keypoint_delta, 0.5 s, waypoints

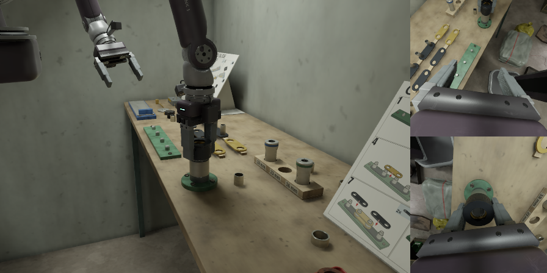R -14 260 665, 0 100 0, 73 0 69, 58. L -250 128 938, 49 73 -47, -77 10 -63, 94. Base. Camera 347, 0 32 95, 100 0 0

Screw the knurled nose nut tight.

R500500500473500484528500516 L500500500500500500500500500 B500500500
